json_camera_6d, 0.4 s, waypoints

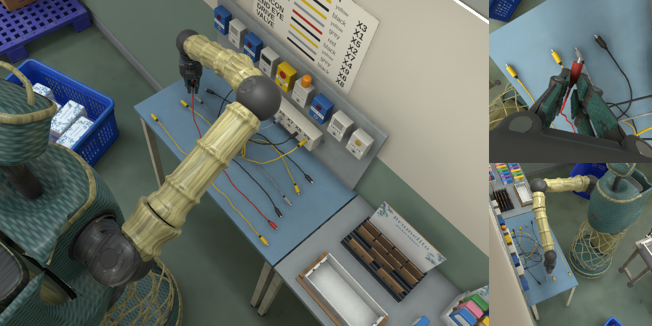R -198 -297 1619, -5 47 88, 100 4 4, 13. Base. Camera 2272, 6 -49 -87
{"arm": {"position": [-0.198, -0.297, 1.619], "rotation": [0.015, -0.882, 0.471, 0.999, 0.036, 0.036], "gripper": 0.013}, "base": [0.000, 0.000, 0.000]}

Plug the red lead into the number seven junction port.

{"arm": {"position": [-0.110, -0.250, 1.589], "rotation": [0.622, -0.685, 0.378, 0.782, 0.561, -0.271], "gripper": 0.000}, "base": [0.000, 0.000, -0.001]}
